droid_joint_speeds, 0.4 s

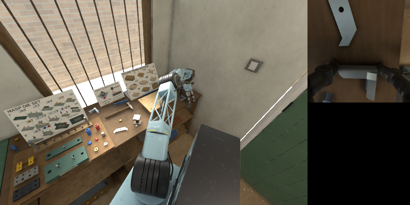R joints 71 73 -33 45 34 69 116, 170 -912 24, 0 1 -100, -85 53 1, 71, tips 0 -50 176, 30 115 164, 0 45 178, -30 115 164. Torso joints 468. Base. Head -61 42. Camera -20 129 846, 36 -65 -67, -88 -48 0

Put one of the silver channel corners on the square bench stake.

[-0.01, -0.09, -0.01, 0.02, -0.02, 0.06, 0.00, 0.63, 0.000, 0.000, 0.000, 0.000, -0.024, 0.015, 0.000, 0.000, 0.000, 0.000, -0.024, 0.015, 0.000, 0.000, 0.000, 0.000, 0.00, 0.00]
